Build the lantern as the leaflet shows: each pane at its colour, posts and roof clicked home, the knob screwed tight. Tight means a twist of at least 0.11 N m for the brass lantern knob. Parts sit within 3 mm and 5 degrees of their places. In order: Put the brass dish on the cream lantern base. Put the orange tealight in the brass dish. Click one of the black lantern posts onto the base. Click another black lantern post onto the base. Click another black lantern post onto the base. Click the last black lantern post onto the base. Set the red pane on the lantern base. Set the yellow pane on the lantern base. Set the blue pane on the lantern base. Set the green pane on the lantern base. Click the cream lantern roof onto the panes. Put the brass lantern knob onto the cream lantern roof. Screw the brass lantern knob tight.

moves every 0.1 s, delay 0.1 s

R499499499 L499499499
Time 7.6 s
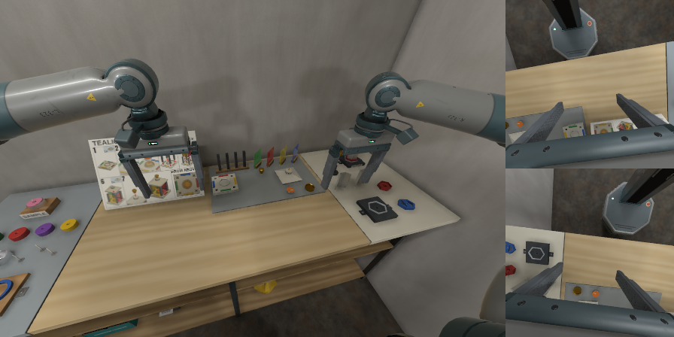C538 R568595350500600500402500479128e641540307 L445587335500600500402500480128e369533301

B501499505
B503497516
R499499499 B506494532
B509492547
B512489559
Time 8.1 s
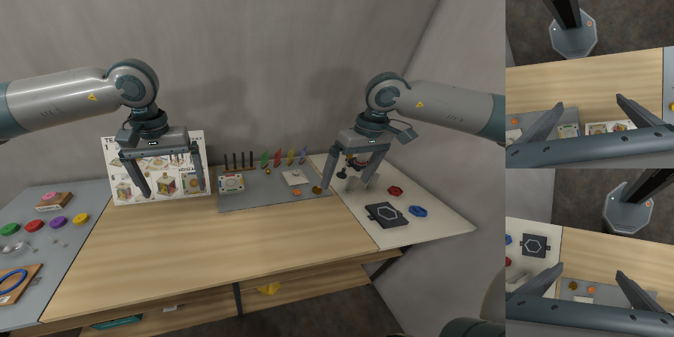C538 R568595351499600500402499479128e642540305 L445587336500600500402500480128e370533303

B514488567
B514488571
B514488570
L499499497 B513489565
B511490556
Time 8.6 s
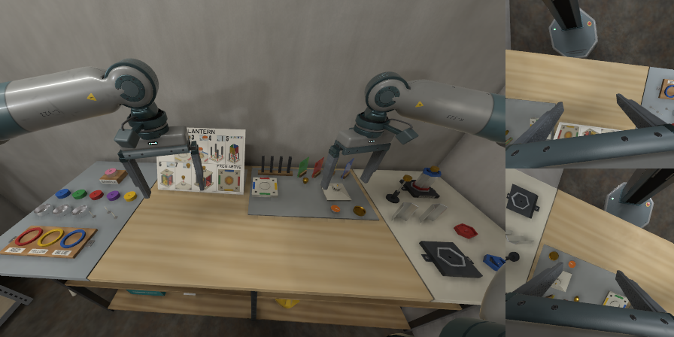C538 R568595350500600499402500479128e642540303 L445587335500600500402500480128e370533303

B508492544
B506495530
B503498514
hold
hold
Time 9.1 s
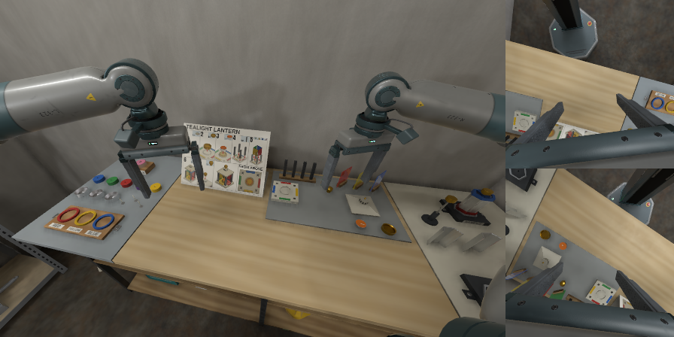C538 R568595350500600499402500479128e641540307 L445587335500600500402500480128e369533300

hold
hold
hold
R503502499500501500492
R509506498500502500483
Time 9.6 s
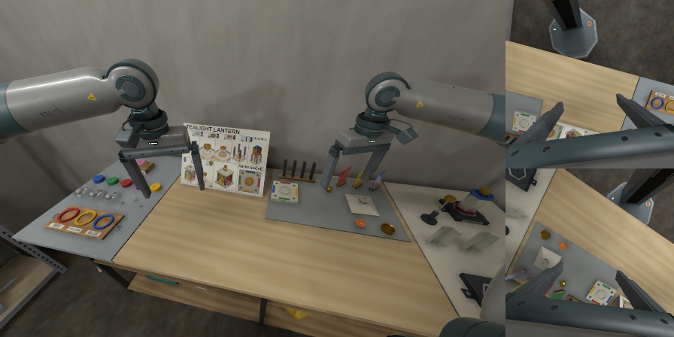C538 R568595350500600500402499480120e641540307 L445587335500600500402500480128e369533301

R520513497500504500500
R530521496500506500492
R542530496500509500500
R550536495500511500491
R556540495501512499500
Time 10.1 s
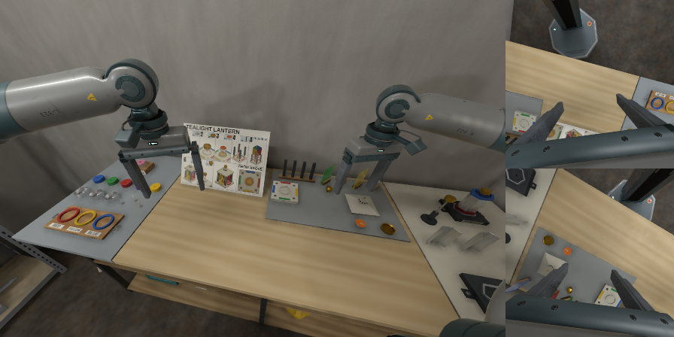C538 R579603350499600499401499487094e646545301 L445587335500600500402500480128e369533301

R558542495501512499492
R559542495501512499500
R559543495500513499492
R559542495500513499500
R559542495500513499491
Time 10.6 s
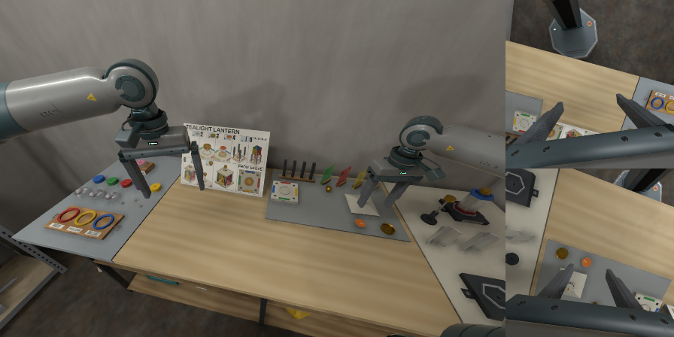C538 R602620348499600499400499504078e655554284 L445587335500600500402500480128e368533301

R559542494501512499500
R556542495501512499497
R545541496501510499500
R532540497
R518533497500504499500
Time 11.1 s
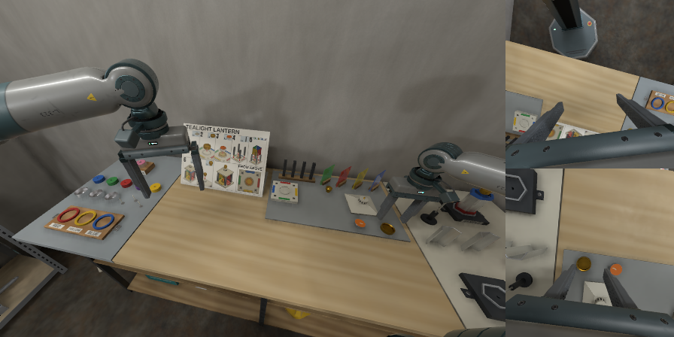C538 R623637347500600500402500520066e658559271 L445587335500600500402500480128e368533301

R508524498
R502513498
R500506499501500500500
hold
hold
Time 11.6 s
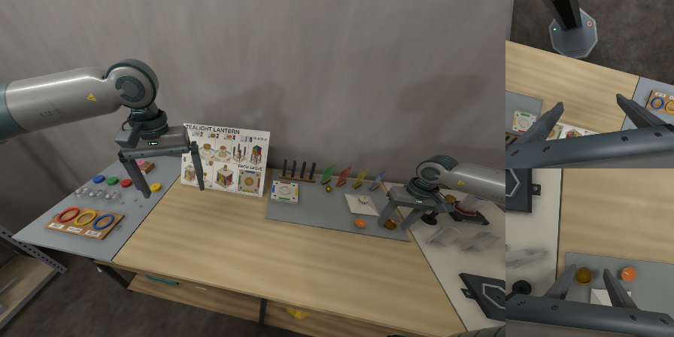C538 R627646347500600500403500522066e659559270 L445587335500600500402500480128e368533301

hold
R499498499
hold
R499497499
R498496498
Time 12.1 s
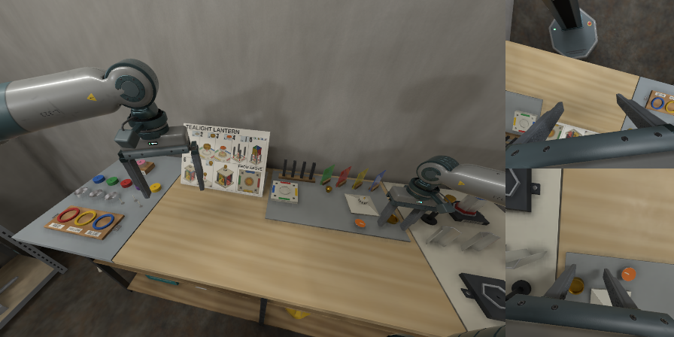C538 R627646347500600500403500522066e659559270 L445587335500600500402500480128e368533301

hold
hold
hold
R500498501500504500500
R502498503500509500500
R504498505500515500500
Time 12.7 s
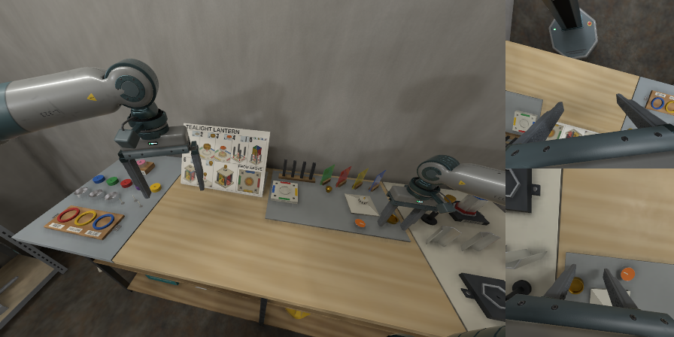C538 R627645347500600500403500524066e659559270 L445587335500600500402500480128e368533301

R506497507500520500500
R507497508500523500500
R508497508500525500500
R508497508500525500500
R508497508500525500500
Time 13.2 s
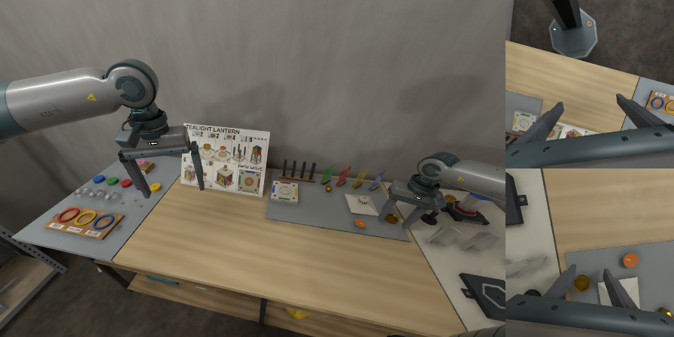C538 R629645350500600500412500548066e658559272 L445587335500600500402500480128e368533301

R508497509500525499500
R508497509500525499500
R508497509501525499500
R508496508501525500500
R508496508501525500500
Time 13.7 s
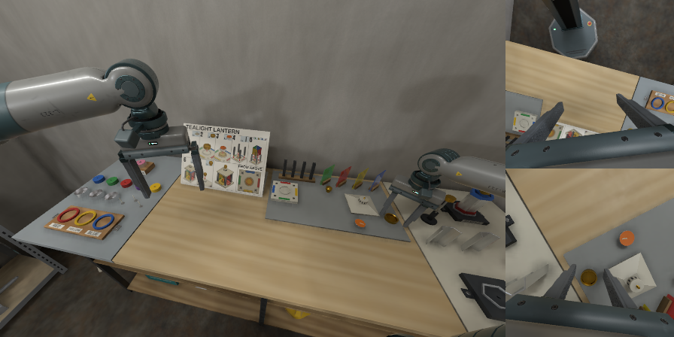C538 R633644354500600499434500575066e658559274 L445587335500600500402500480128e368533301

R508497508500525500500
R507498508500524500500
R506500507500522500500
R504502505500516500500
R503505503
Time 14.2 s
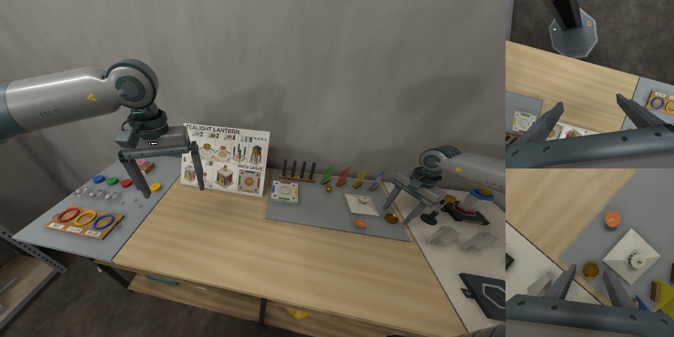C538 R636644357500600500465500594066e657559277 L445587335500600500402500480128e368533301

R501504501
hold
hold
hold
R500504500501501499500
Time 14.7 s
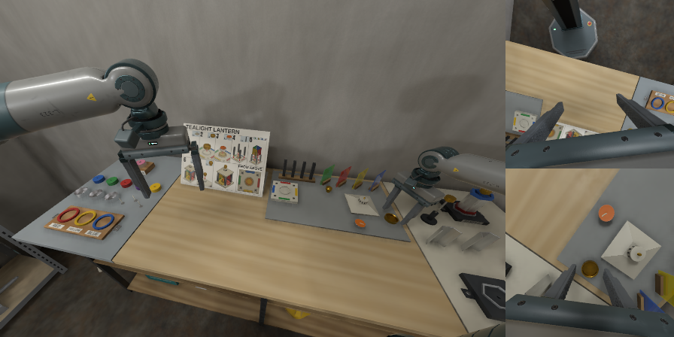C538 R637645358500600499470500595066e657559277 L445587335500600500402500480128e368533301

R501510500
R501514500
R501515500
R501511500
R500506499
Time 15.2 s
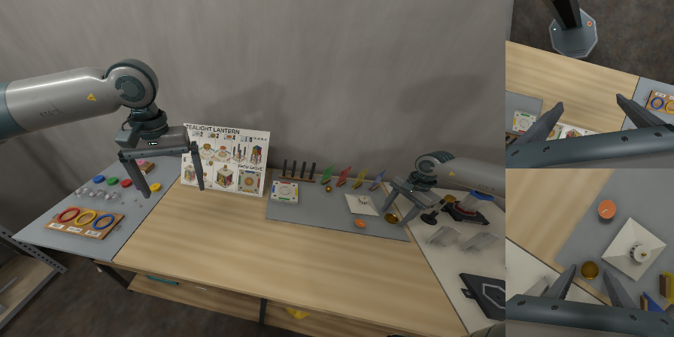C538 R637650359500600500471500596066e656559278 L445587335500600500402500480128e368533301

hold
R499499498500500500460
R499498499500500500460
R499498499500500500460
R499499499500500500490
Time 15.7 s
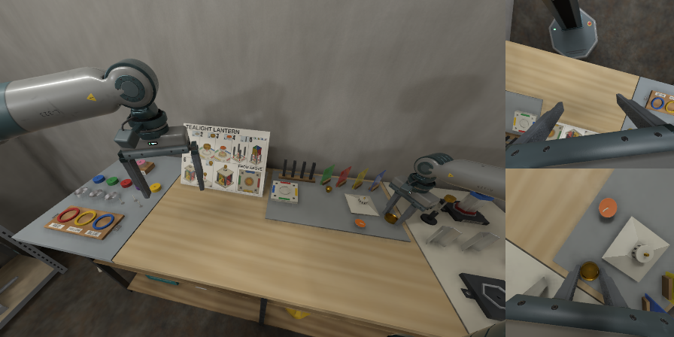C538 R637651359500600500471500596044e656559279 L445587335500600500402500480128e368533301

R499498499500500500490
R499493499500500500490
R499487499
R496477500500499500500
R491470502500498500500
R481465506500494500500
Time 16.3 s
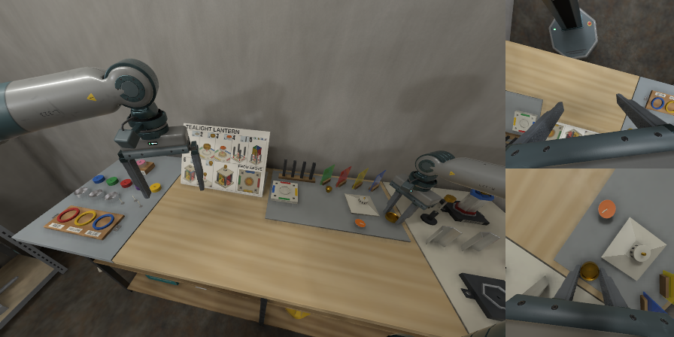C538 R637648359500600500471500596044e656559278 L445587335500600500402500480128e368533301

R470464509500489500500
R455467515500485500500
R444473519500482500500
R436482522500481500500
R433490523500480500500e479496548
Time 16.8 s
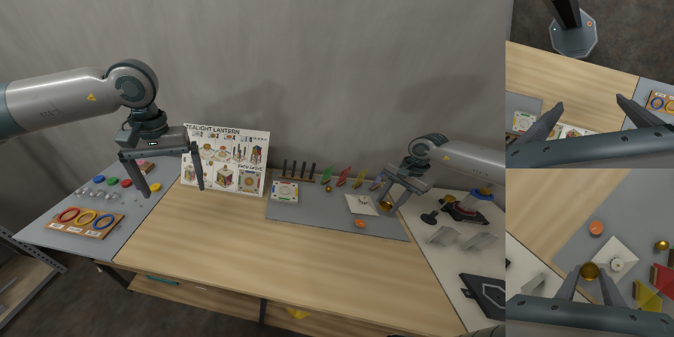C538 R625635363500600500457500590044e654558284 L445587335500600500402500480128e368533301

R431496523500480500500e476497551
R430500524500480500500e472497552
R429502524500480500500e468499553
R428503525500480500500e464500554
R428504524500480501500e461501553
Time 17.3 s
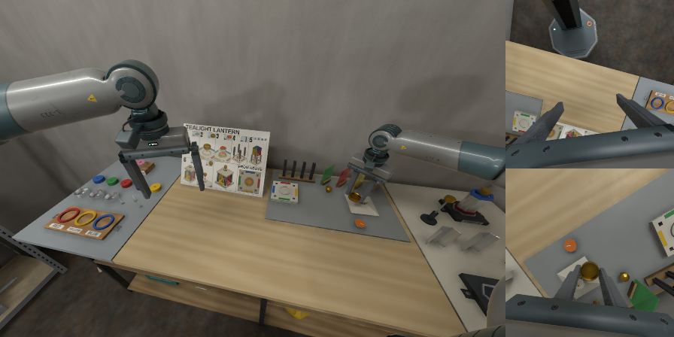C538 R598634373501600500434501575044e645557303 L445587335500600500402500480128e368533301

R428505524500480501500e457501552
R428504524500480501500e454501550
R428504525501479500500e450502549
R428504525501479500500e447502547
R429504524501480500500
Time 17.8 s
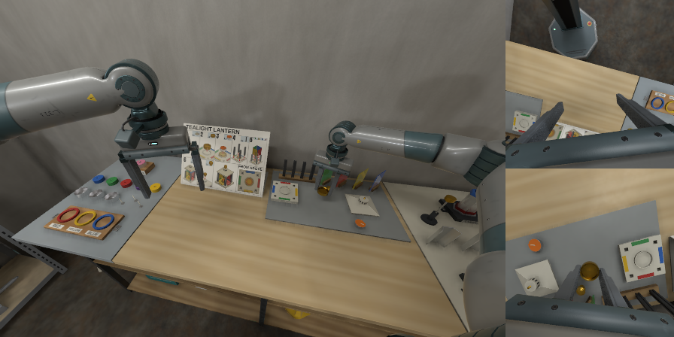C538 R569636384500600499416501554044e628557323 L445587335500600500402500480128e369533300

R430504523501480500500
R434504522500481500500
R444505518500484500500
R456507514500487500500
R472510509
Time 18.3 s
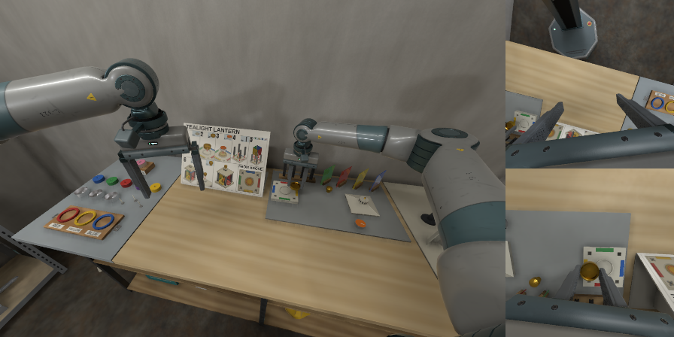C538 R543638393501600499404501529044e607558339 L445587335500600500402500480128e369533300

R484511504501496501500
R494509501
hold
hold
hold
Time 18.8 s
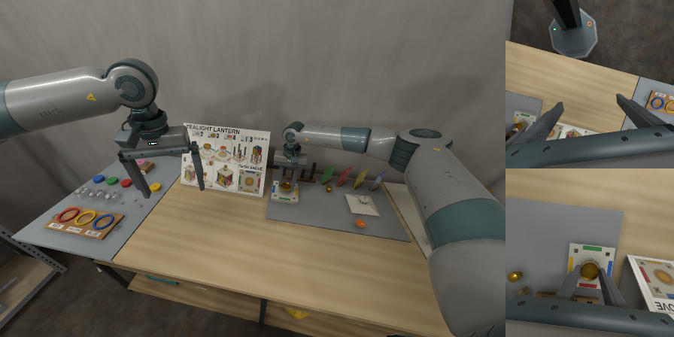C538 R535643396500600500403500523044e601561342 L445587335500600500402500480128e369533300

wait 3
R500499499
hold
R500499499
hold
hold
R500503498
R500507498
R501510499
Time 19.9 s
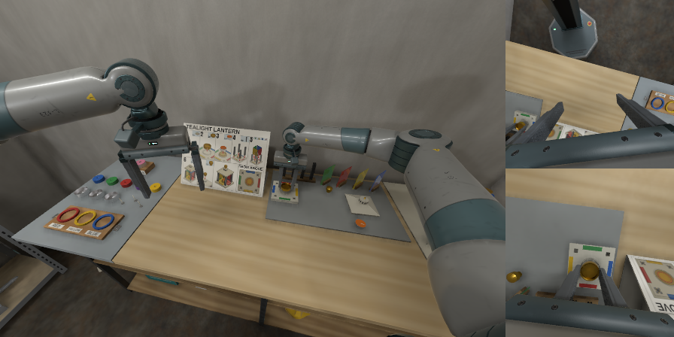C538 R535643396500600500403500523044e601561342 L445587335500600500402500480128e369533300

R500510499500500500513
R500507499
hold
hold
hold
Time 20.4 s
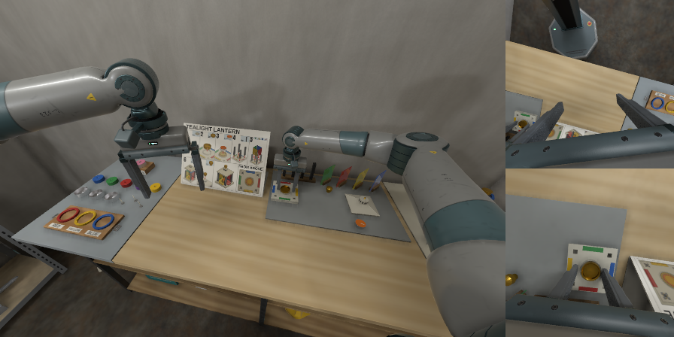C538 R536647396500600500403500523057e600563342 L445587335500600500402500480128e369533300

R500495499
R500489499
R503477497
R508468493
R520465486
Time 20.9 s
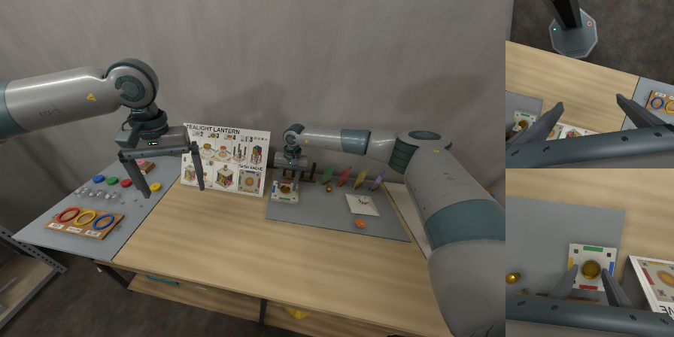C538 R536643395500600500403500523057e601562342 L445587335500600500402500480128e369533300

R532468478
R544478470e542487475 Le501501501
R551488465
R555496461
R557499460
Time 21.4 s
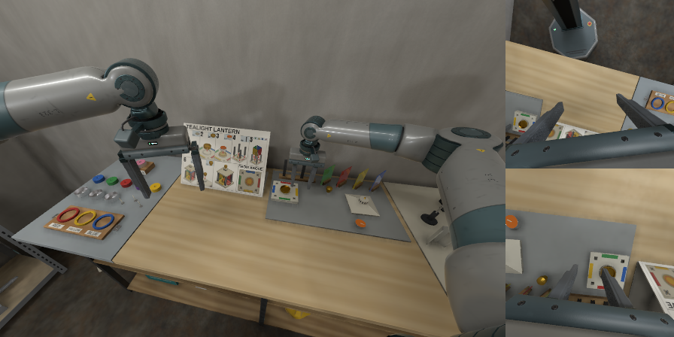C538 R553633385500600500403500523057e619556331 L445587335500600500402500480128e369533300

R557501460
R557502461
R557503461
R557503460500500499497
R557503460
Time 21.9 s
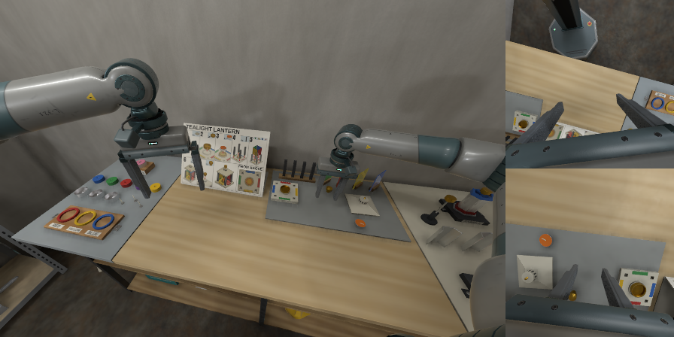C538 R574634371500600500403500522057e635557316 L445587335500600500402500480128e369533300

R556503460
R555505462499500500500
R552507463
R543515470
R531521477
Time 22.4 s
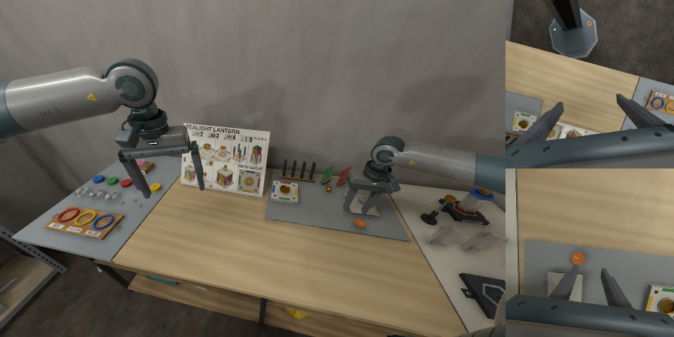C538 R596637356500600500403500522054e650558294 L445587335500600500402500480128e369533301

R518523486
R509519493
R503511497
hold
hold
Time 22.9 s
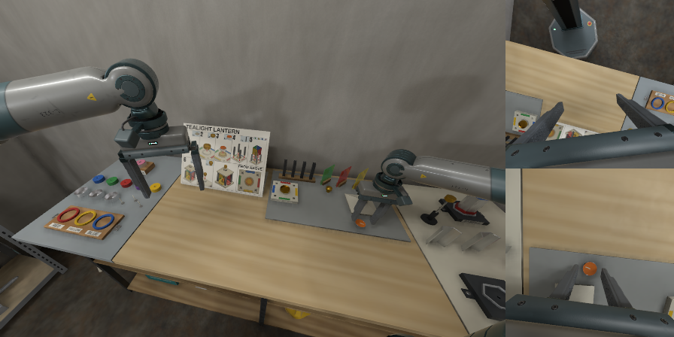C538 R602645352500600500403500522054e654559286 L445587335500600500402500480128e368533301

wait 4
R499499499
hold
hold
R499504500
R499508500
R499513500
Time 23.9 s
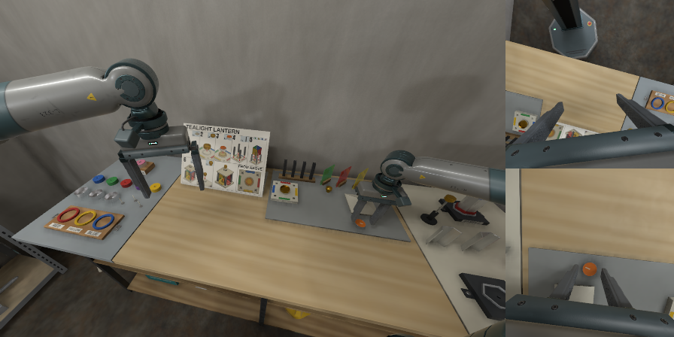C538 R602646352500600500403500522054e654560286 L445587335500600500402500480128e369533301

R499513500
R499510499
hold
hold
R499499499501500500480
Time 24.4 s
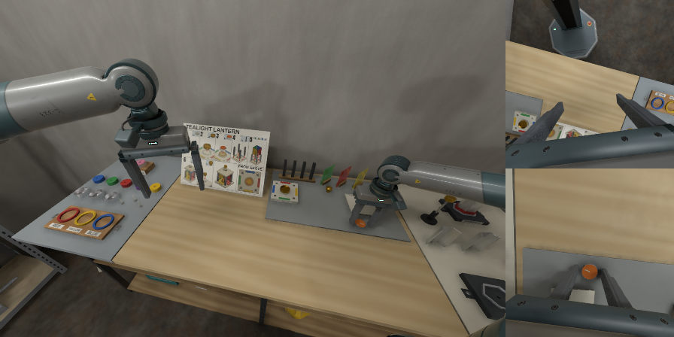C538 R602650352500600500403500522054e653561287 L445587335500600500402500480128e369533301

hold
hold
hold
R500498499
R500493500
R499487500
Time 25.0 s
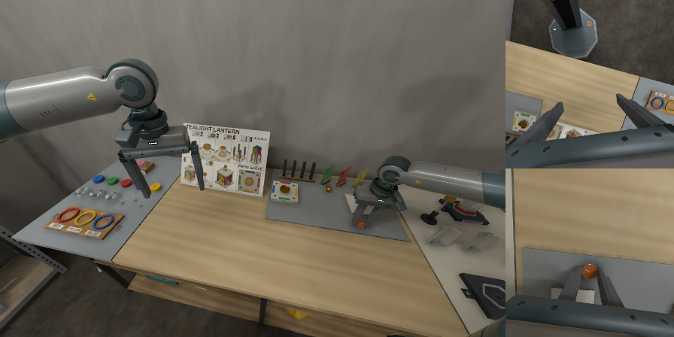C538 R602650352500600500403500522036e653561287 L445587335500600500402500480128e369533301

R493479503
R485473508e494494515
R471476517e486493532
R458482526
R447489533
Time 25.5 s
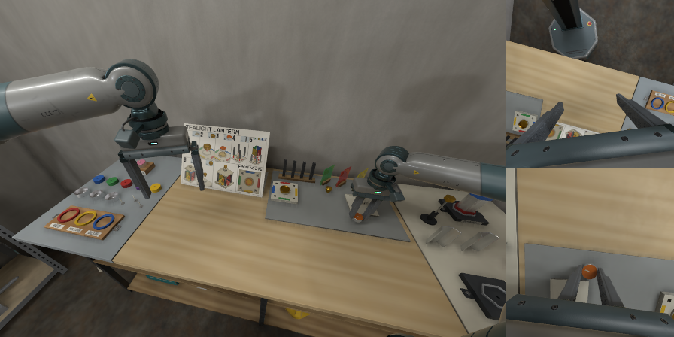C538 R597642356500600500403500523036e652559290 L445587335500600500402500480128e368533301

R442492537
R439493539
R438493539
R437493538
R437493538
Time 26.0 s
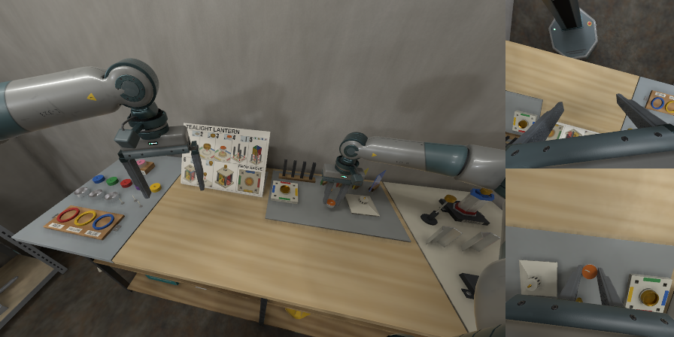C538 R574639371500600500403500523036e638558312 L445587335500600500402500480128e369533300

R438494538e445498552
R438494539e444496548
R439493539
R440494537
R447496533
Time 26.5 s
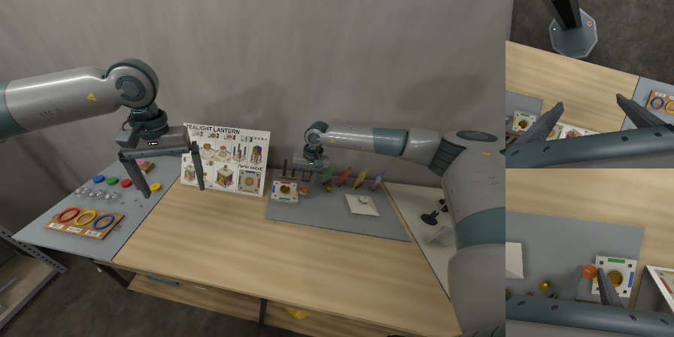C538 R550638387500600499403500523036e618557332 L445587335500600500402500480128e369533300

R456500526
R471505517
R484509509
R493508504
hold
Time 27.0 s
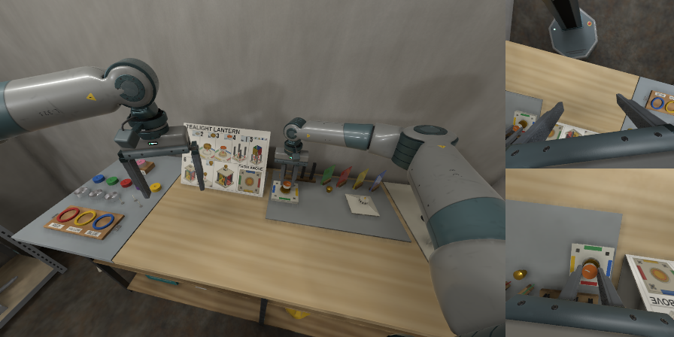C538 R536639396500600500403500522036e602558342 L445587335500600500402500480128e369533300

hold
hold
hold
R499502498
R498505498
R498509498
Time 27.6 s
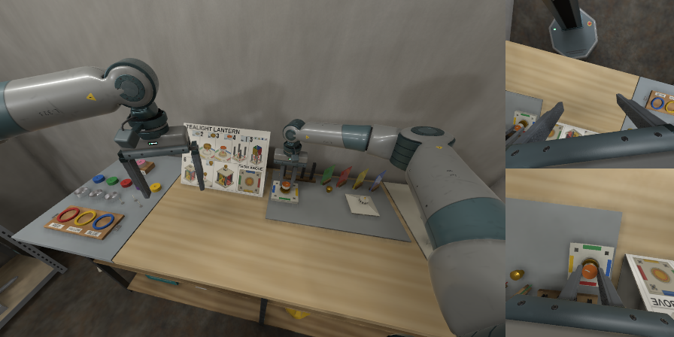C538 R535640396500600500403500523036e601559342 L445587335500600500402500480128e369533300

R499510499
R499510499
R500509499500499500513
hold
hold
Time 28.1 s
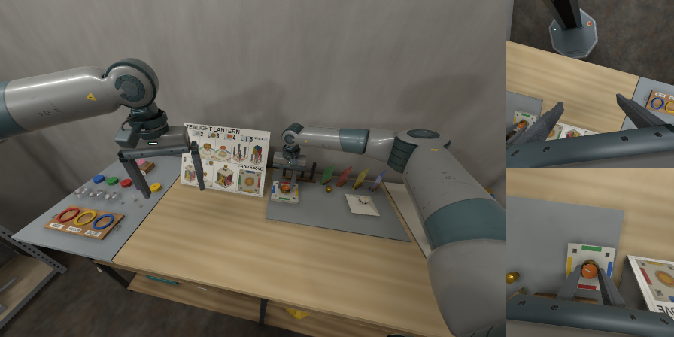C538 R535645396500600500402500522049e600561343 L445587335500600500402500480128e369533300

hold
hold
R500494499
R500487500
R500475507500500500497
R501466516
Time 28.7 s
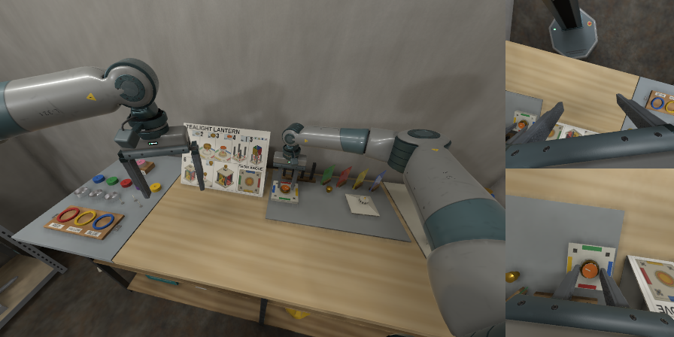C538 R535643396500600500402500522049e600561343 L445587335500600500402500480128e369533300

R503459530500500499497
R504456543500500500493
R505456551500499500500
R505458552500499500495
R504465545
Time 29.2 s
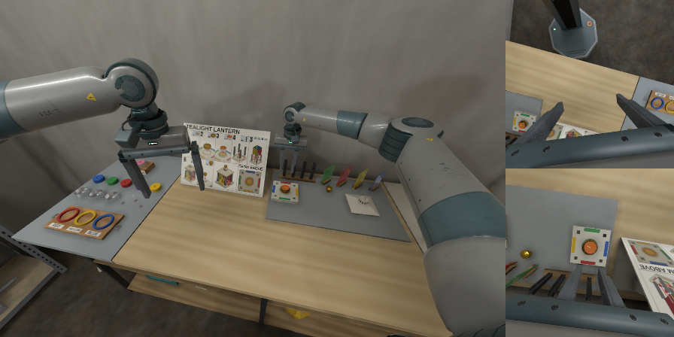C538 R536627411500600500402500521034e594555346 L445587335500600500402500480128e369533300

R503473536
R502486524
R502497514
hold
hold
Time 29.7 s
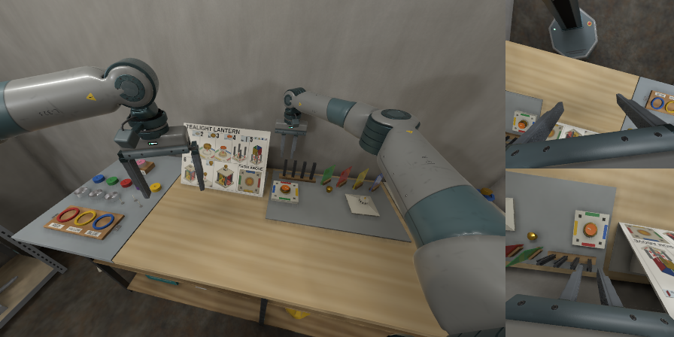C538 R538620423500600499402500521034e581551349 L445587335500600500402500480128e369533300

hold
R500500499
hold
hold
R500504499500499500500
R500509499
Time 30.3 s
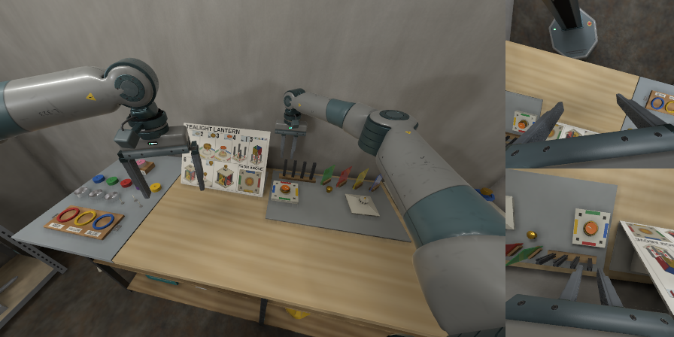C538 R538621424500600500402500521034e581552349 L445587335500600500402500480128e369533300

R500518499
R500524500
R500525499
R500521499
hold
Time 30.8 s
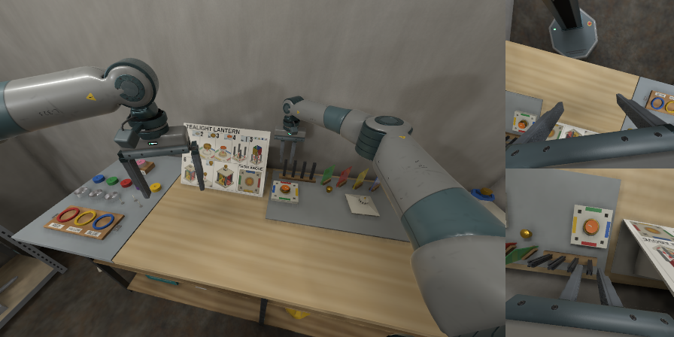C538 R538629424500600499402500520034e580555350 L445587335500600500402500480128e369533300

R500505499
hold
R500500498500500500466
hold
hold
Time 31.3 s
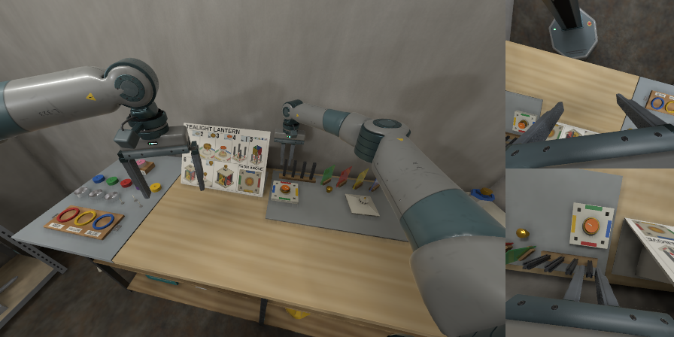C538 R538631424500600500402500520013e580557350 L445587335500600500402500480128e369533300

hold
R500498498
R500494498
R500489498
R500478499
R500468497
R497461491
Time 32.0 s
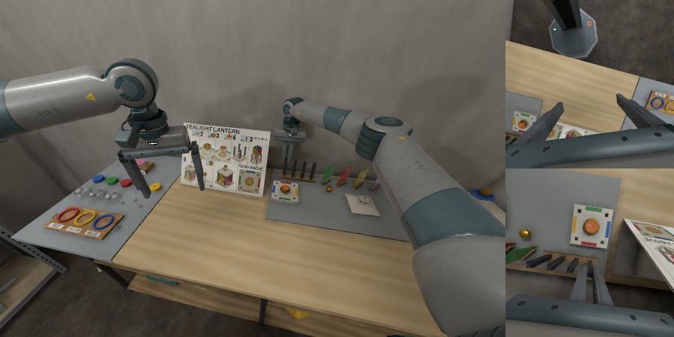C538 R538628424500600500402500520013e580556350 L445587335500600500402500480128e369533300

R493462481
R487472467e517481494
R482484455e523487492
R478494445500499500500
R476501439
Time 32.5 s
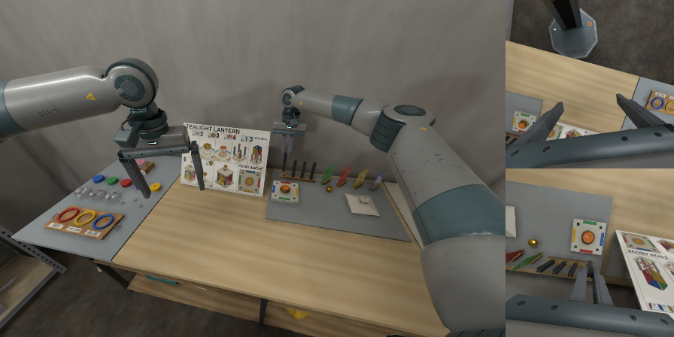C538 R533616412500600501402500520013e589548347 L445587335500600500402500480128e369533300

R475505438
R476508440499500501500
R480514450
R484520462
R490521476
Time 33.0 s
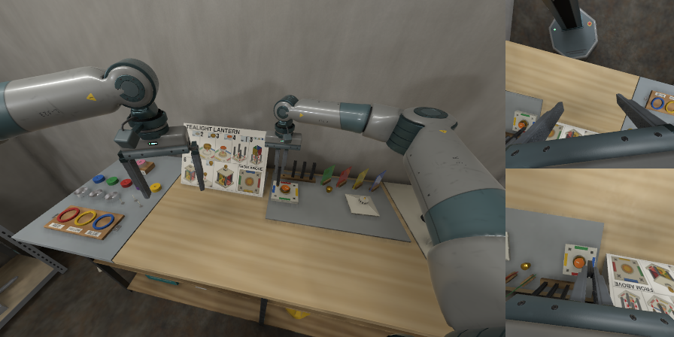C538 R525619392500600501402500519013e595548345 L445587335500600500402500480128e369533300

R495518487
R498511494
hold
hold
hold
